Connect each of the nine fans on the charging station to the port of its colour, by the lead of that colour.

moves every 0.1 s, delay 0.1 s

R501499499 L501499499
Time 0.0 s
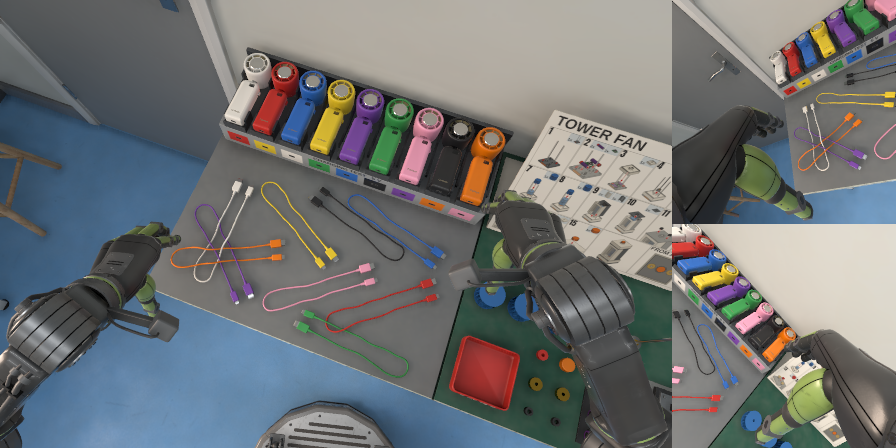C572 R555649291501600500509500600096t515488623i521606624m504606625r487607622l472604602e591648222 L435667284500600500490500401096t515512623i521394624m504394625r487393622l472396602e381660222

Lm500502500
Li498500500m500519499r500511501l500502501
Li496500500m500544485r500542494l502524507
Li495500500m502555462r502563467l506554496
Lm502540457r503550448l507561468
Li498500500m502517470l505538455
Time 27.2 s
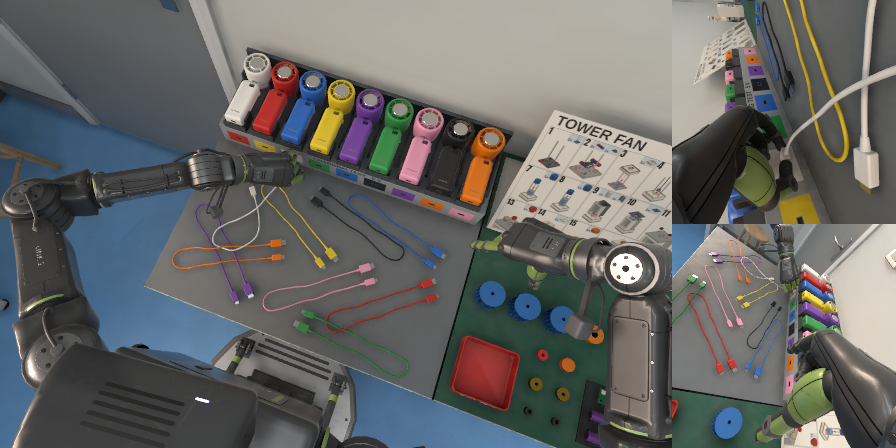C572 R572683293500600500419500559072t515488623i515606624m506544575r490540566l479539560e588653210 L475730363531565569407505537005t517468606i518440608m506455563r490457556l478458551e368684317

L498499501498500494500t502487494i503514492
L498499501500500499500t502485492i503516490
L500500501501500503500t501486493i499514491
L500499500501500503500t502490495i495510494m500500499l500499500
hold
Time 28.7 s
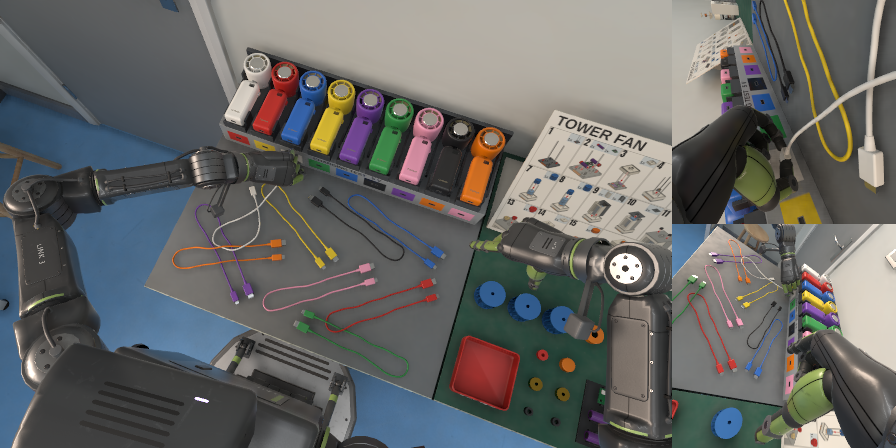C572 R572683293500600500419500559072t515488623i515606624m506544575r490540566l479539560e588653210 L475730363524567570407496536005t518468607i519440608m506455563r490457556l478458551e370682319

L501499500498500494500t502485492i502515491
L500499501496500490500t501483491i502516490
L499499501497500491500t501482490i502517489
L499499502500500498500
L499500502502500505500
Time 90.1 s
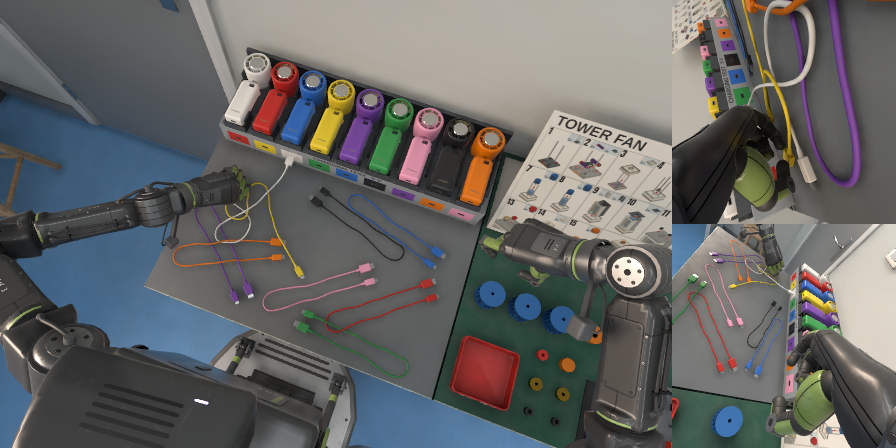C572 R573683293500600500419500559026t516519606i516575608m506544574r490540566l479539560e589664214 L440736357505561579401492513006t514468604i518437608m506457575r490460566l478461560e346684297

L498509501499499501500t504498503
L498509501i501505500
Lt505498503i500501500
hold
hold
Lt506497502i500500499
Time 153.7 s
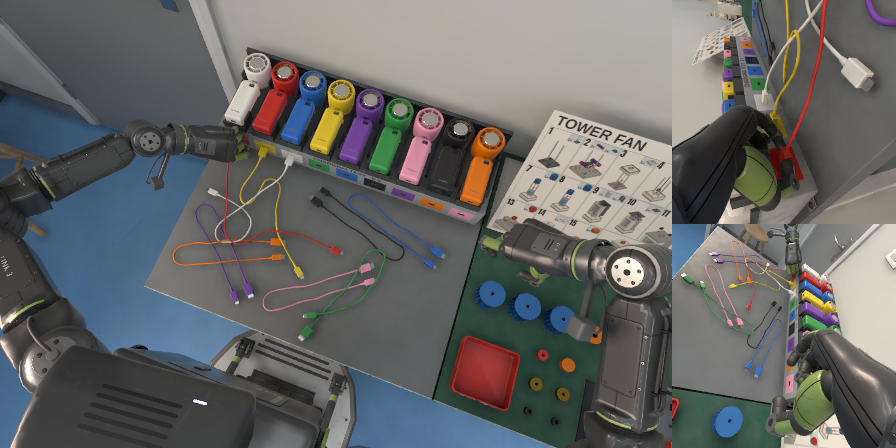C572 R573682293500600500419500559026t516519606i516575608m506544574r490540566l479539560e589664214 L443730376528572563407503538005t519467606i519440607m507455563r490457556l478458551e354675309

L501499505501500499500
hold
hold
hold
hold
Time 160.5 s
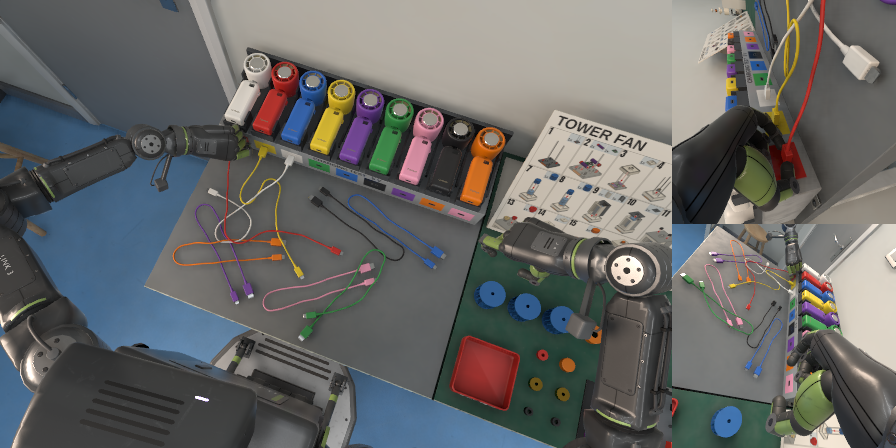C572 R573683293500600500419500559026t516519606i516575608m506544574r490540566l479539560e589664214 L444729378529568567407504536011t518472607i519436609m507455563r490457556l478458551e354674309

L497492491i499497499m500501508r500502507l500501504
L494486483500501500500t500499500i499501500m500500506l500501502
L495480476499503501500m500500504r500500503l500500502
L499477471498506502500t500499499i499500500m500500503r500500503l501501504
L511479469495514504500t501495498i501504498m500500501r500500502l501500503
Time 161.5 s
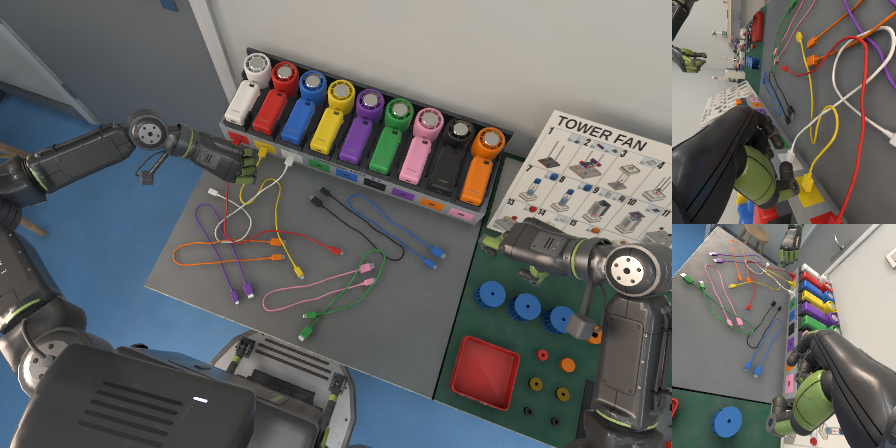C572 R573683293500600500419500559026t516519606i516575608m506544574r490540566l479539560e589664214 L456716353543582538432501573008t518470606i518436607m507457574r490460566l478461559e361668315

L531496472494526510500
L531498472495526511500l500500501
L531500472496526511500
L531502473498525511500e556493517
L531505472499525512500e560492513
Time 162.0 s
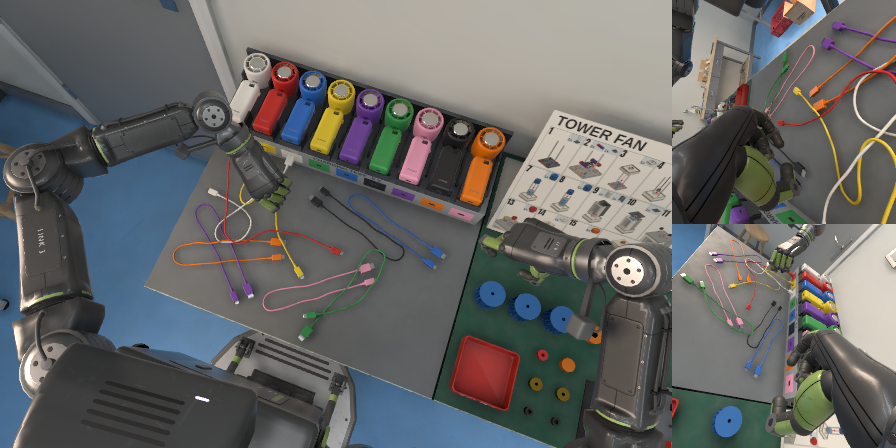C572 R573683293500600500419500559026t516519606i516575608m506544574r490540566l479539560e589664214 L472716338538592511471500596010t518471606i518435607m507457574r490460566l479461560e383666326

L530507472500525512500
L530509472501526512500
L530511472502526511500
L531514471503524510500e565501490
L529516472503521509500e560501485
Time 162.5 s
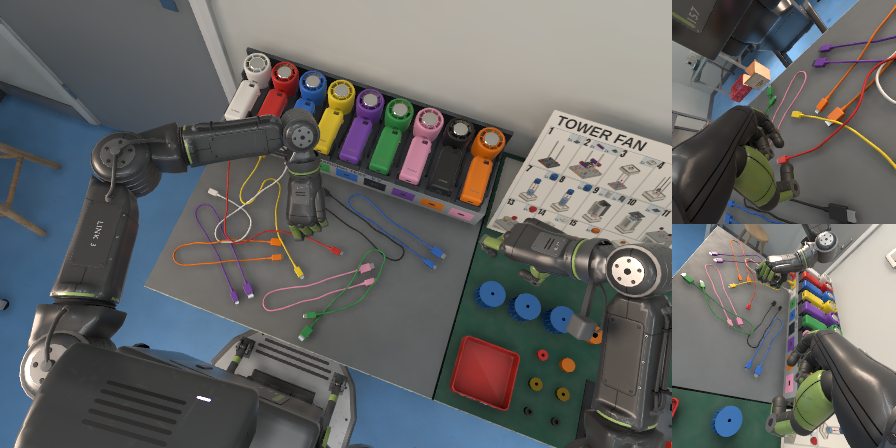C572 R573683293500600500419500559026t516519606i516575608m506544574r490540566l479539560e589664213 L490722321516599497525499597011t518471606i518435607m507457574r490460566l479461560e424665328

L522515478502513506500
L514514486501505502500
L505508494
hold
L499499499
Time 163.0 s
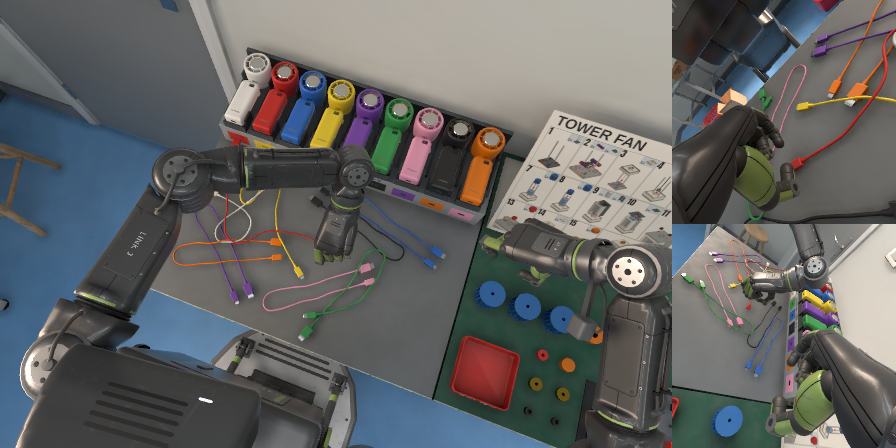C572 R573683293500600500419500559026t516519606i516575608m506544574r490540566l479539560e589664213 L499729313508600498541499591011t518471606i518435607m507457574r490460566l479461560e437667324

hold
hold
hold
L499505500500500498500
L499511501499500497500
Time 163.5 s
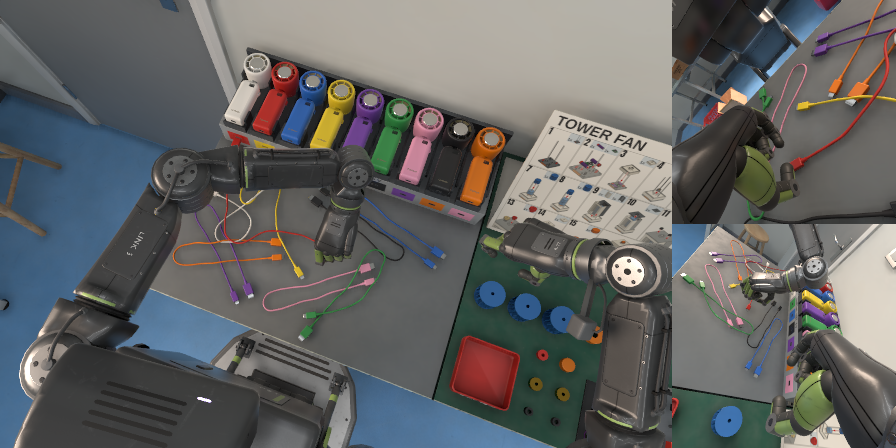C572 R573683293500600500419500559026t516519606i516575608m506544574r490540566l479539560e589664213 L499729313509600498540498591011t518471606i518435607m507457574r490460566l479461560e436668324

L499513501498501497500
L500511500499501497500
L500506499500500498500
hold
hold
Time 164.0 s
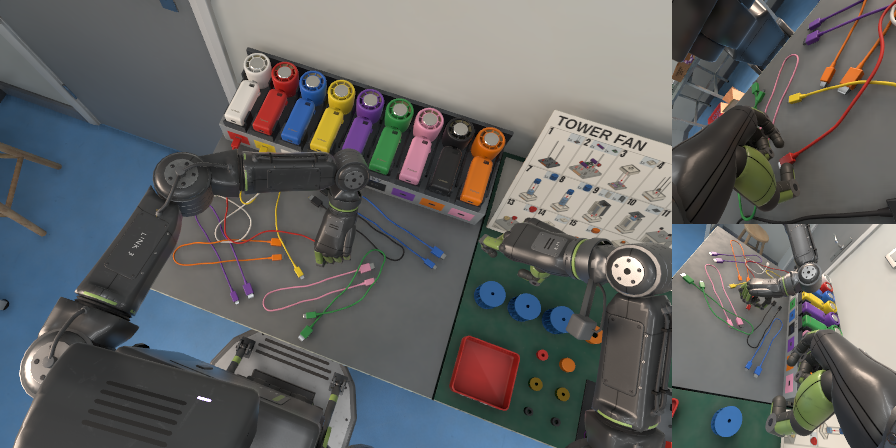C572 R573683293500600500419500559026t516519606i516575608m506544574r490540566l479539560e589664213 L500735313514599496541498591011t518471606i518435607m507457574r490460566l479461560e436671324

hold
L500505500501501502500
L501511500502502504500
L502512499
L501509499501501501500
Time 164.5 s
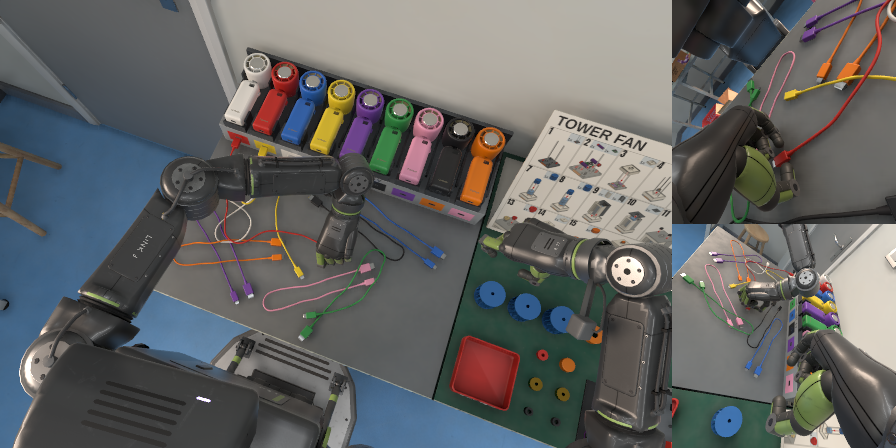C572 R573683293500600500419500559026t516519606i516575608m506544574r490540566l479539560e589664213 L501739313510599497543498590011t518471606i518435607m507457574r490460566l479461560e439673322

hold
L499503500i499499502
Lt500495500i500503502
hold
hold
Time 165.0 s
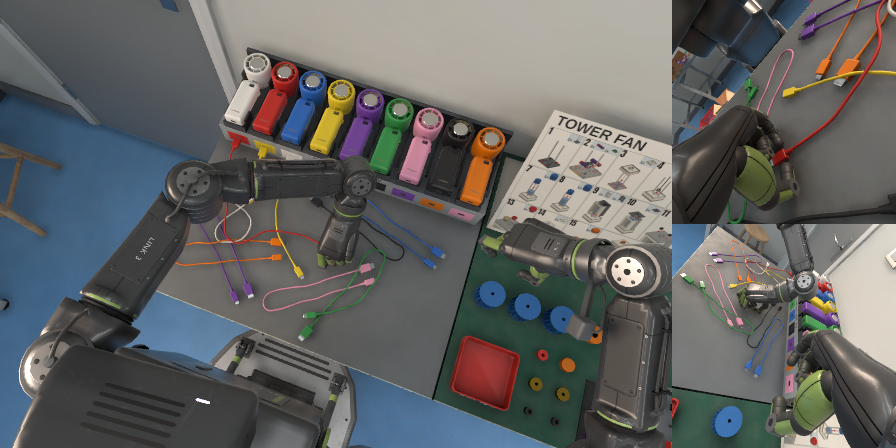C572 R573683293500600500419500559026t516519606i516575608m506544574r490540566l479539560e589664214 L500739313509600497543499590007t517468606i518436607m507457574r490460566l479461560e440674322

Lt500498500i500504501
L499504501i500504501
Lt500502500i500504501
Lt500504500i500504501
hold
Li500504501
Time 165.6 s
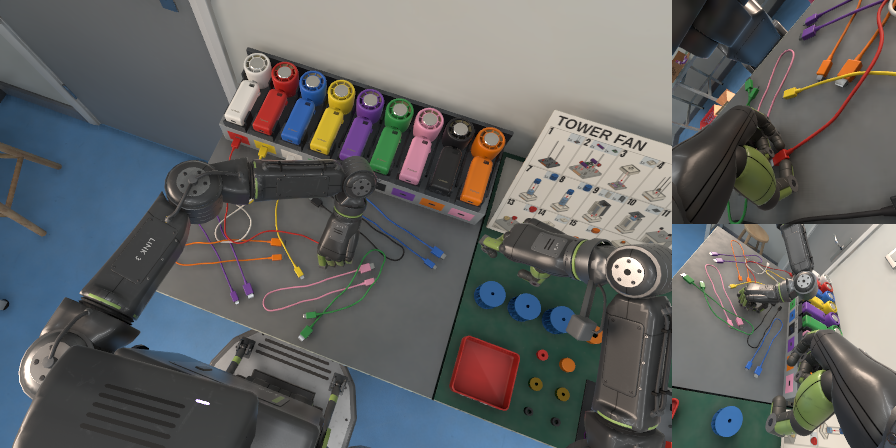C572 R573683293500600500419500559026t516519606i516575608m506544574r490540566l479539560e589664214 L501739312509600497543499590006t517469606i518440607m507457574r490460566l479461560e440674322

Lt500497499i500501500r500500499
Lt501493498i501503499m500500497r500500497l500500498
Lt501490496i501506497l501500497
Li501507498m500500497r500500497
Lm500500497r500500497l501499497
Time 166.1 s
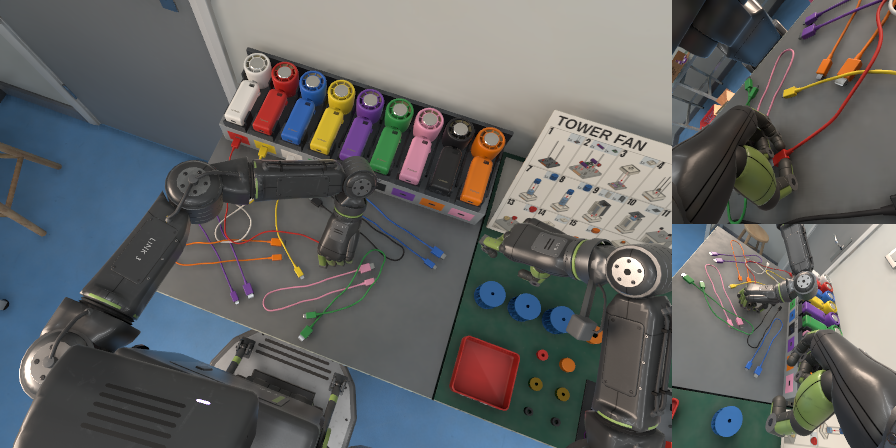C572 R573683293500600500419500559026t516519606i516575608m506544574r490540566l479539560e589664214 L501739312509600497543499590002t518466605i519441605m507457572r490460564l479461557e440674322

L499498501t500493497m500500497r500500497
L499490501m500500497r500500497l500500498
L499482500t500492497i501508497m500500497r500500497l500500498
L498478499
L498483499t501491496i502509496m500500497r500499497l500499498
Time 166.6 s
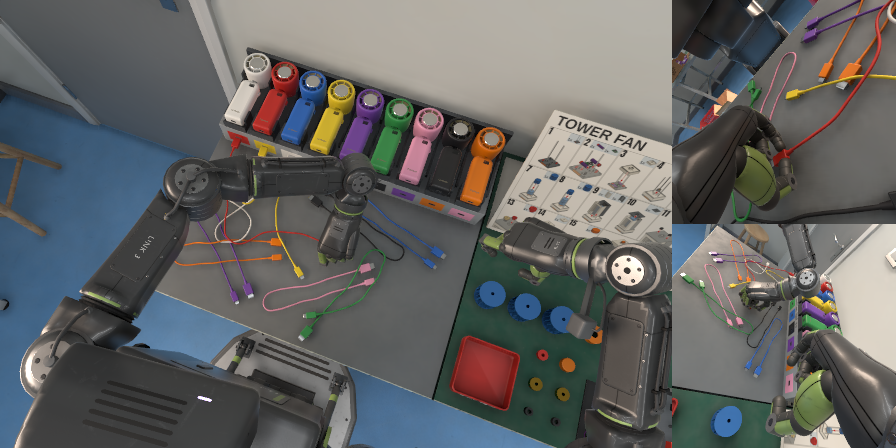C572 R573683293500600500419500559026t516519606i516575608m506544574r490540566l479539560e589664214 L501734313509600498543498590001t518466606i518441607m507457567r490460559l479460554e439671323

hold
hold
Li501509495m500499498r500499499l500499499
hold
L497493501
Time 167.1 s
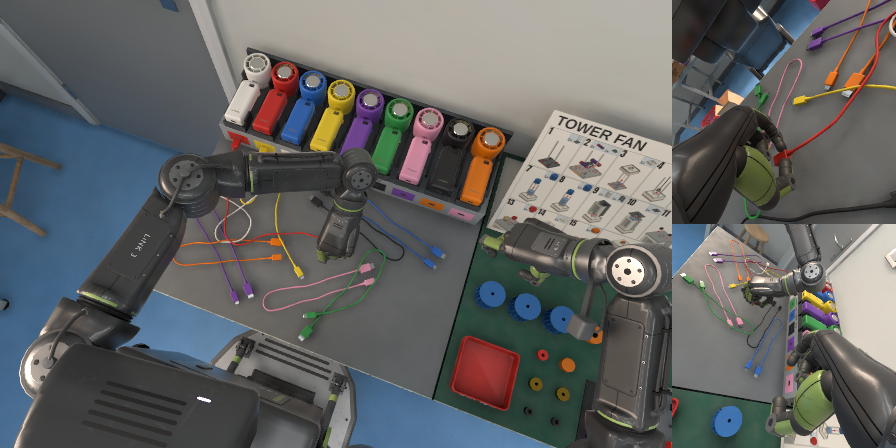C572 R573683293500600500419500559026t516519606i516575608m506544574r490540566l479539560e589664213 L501731313509600498543498590002t518466606i518442607m507456564r490459557l478459552e439670323

L493484505500499500500m500499499r499499499
L488477511499494500500
L481472518499487500500e476486510
L477471523499480501500e467485511
Re501500500 L475474524498475501500e464487510
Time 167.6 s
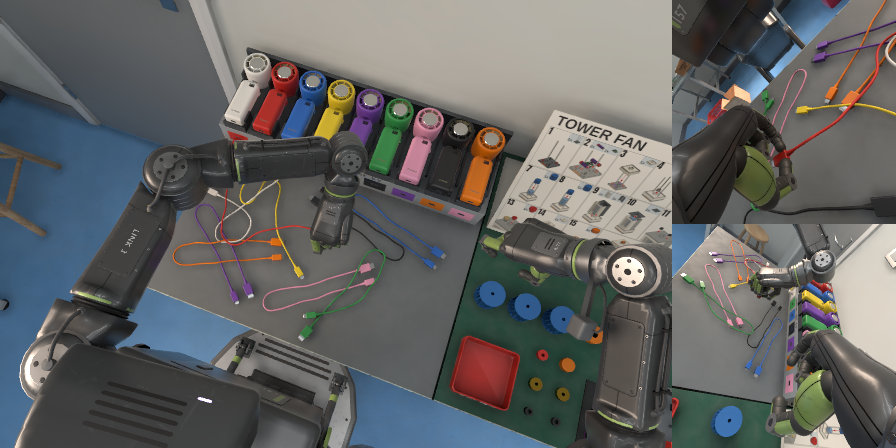C572 R573683293500600500419500559026t516519606i516575608m506544574r490540566l479539560e589664213 L495721319509600498530499595002t518466606i518442607m507455563r489458556l478458551e428664327

L475478524498473500500
L476481524498473500500
L476484524498474500500
L475488524498474500500e463493501
L475491525498473500500
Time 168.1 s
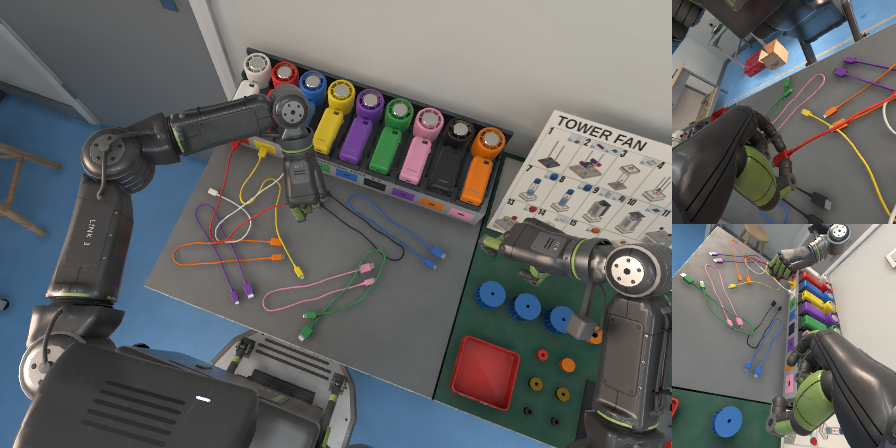C572 R573683293500600500419500559026t516519606i516575608m506544574r490540566l479539560e589664213 L482710333509600499480503598002t518466606i518442607m507455563r489458556l478458551e405660330

L475493525498473500500
L476496524499474499500
L475500524499474499500
L475503524498473499500
L475506524498473499500e468501491
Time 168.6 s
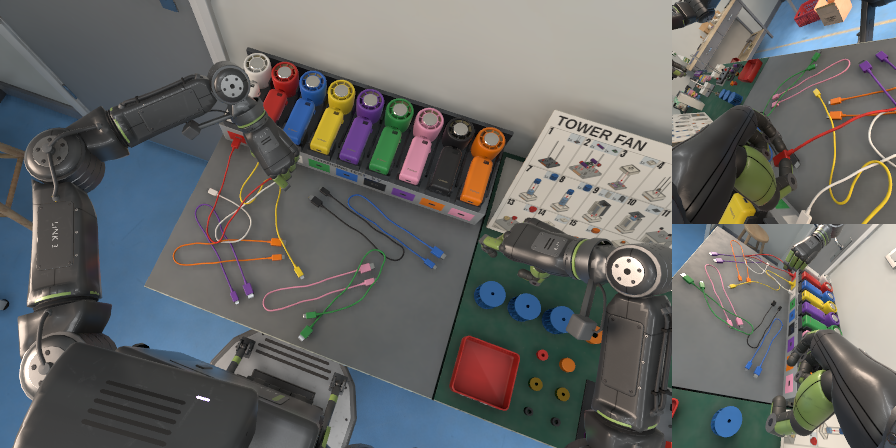C572 R573683293500600500419500559026t516519606i516575608m506544574r490540566l479539560e589664213 L468709347510599501434506575002t518466606i518442607m507455563r489458556l478458551e386661327

L475508524499474499500e471501491
L476509523500475499500e474503491
L480510519500478499500e479503492
L484508514499484499500
L490505509500490499500
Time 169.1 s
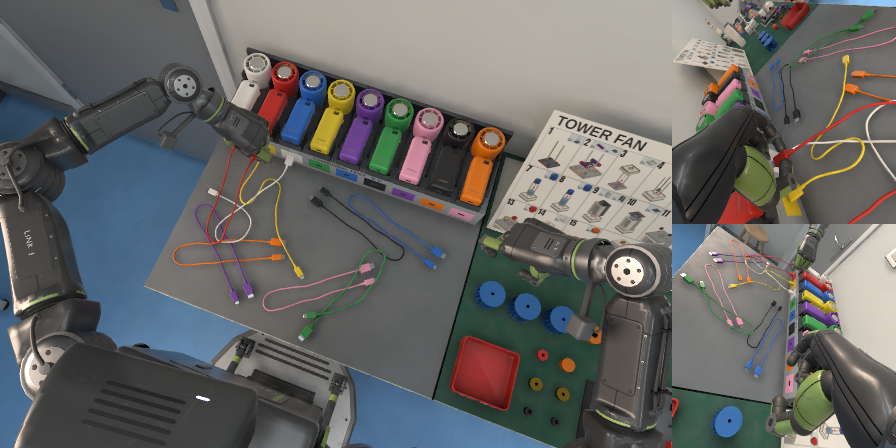C572 R573683293500600500419500559026t516519606i516575608m506544574r490540566l479539560e589664214 L457714359511599503408509537002t518466606i518442607m507455563r489458556l478458551e373662322

hold
hold
hold
L499498499500500500500
L499498500
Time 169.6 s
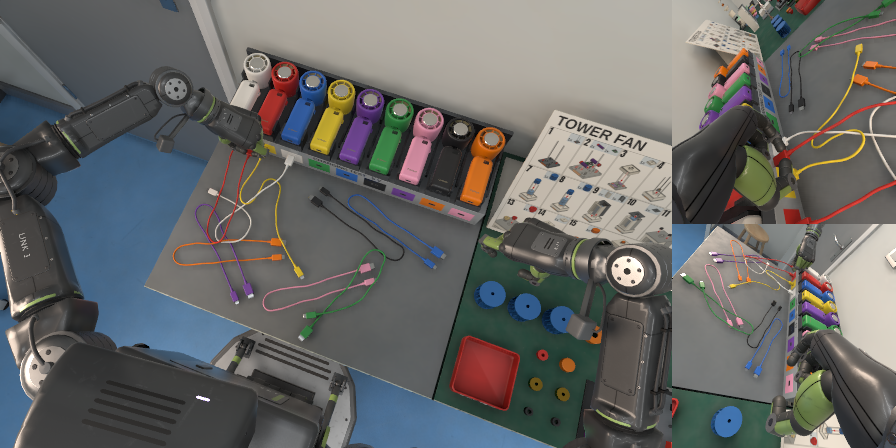C572 R573683293500600500419500559026t516519606i516575608m506544574r490540566l479539560e589664214 L455715361511599504406509531002t518466606i518442607m507455563r489458556l478458551e371662322

L502497507500502499500
L506496514501503499500
L506497516501503499500
L505498514
L502499507
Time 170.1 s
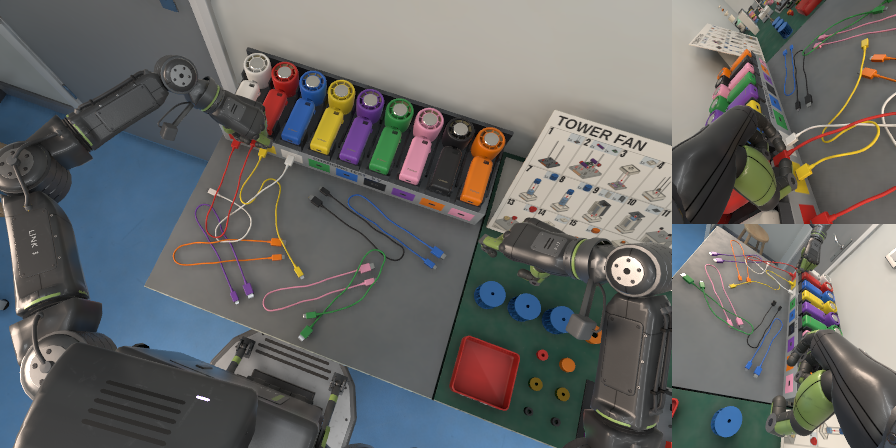C572 R573683293500600500419500559026t516519606i516575608m506544574r490540566l479539560e589664214 L458714368513599504407510535002t518466606i518442607m507455563r489458556l478458551e378663325

L500499501
hold
hold
L500499501504499503500t500489495i502511493r500499500
L500499501507497505500t501486493i503514491
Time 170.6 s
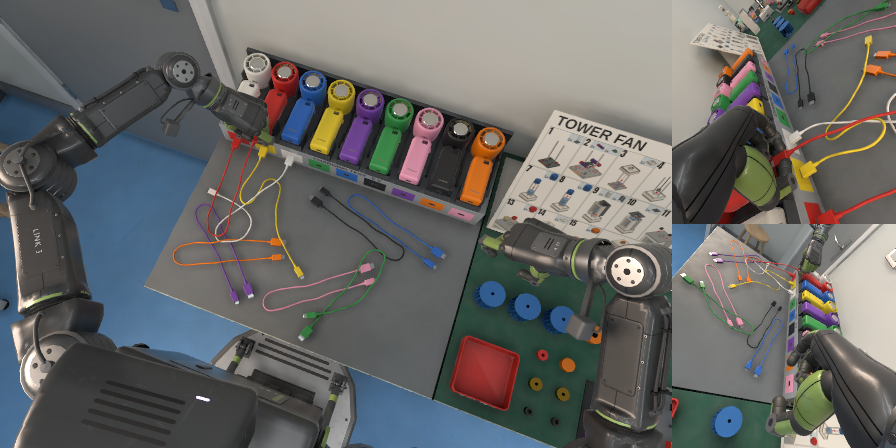C572 R573683293500600500419500559026t516519606i516575608m506544574r490540566l479539560e589664214 L458714369511599507407508535002t518466606i518442607m507455563r489458556l478458551e379663325

L500499501
L500499501501499501500l500500499
Lr500500499
L499500500
L500500500
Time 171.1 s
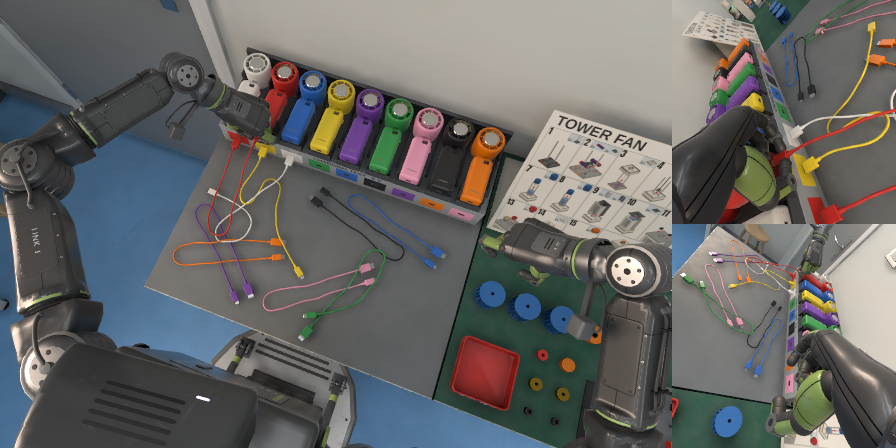C572 R573683293500600500419500559026t516519606i516575608m506544574r490540566l479539560e589664214 L458714370507599511406504533002t517466606i519442607m507455563r490457556l478458551e379661325

hold
hold
L499500500
L500501500
L501500499
L500499500
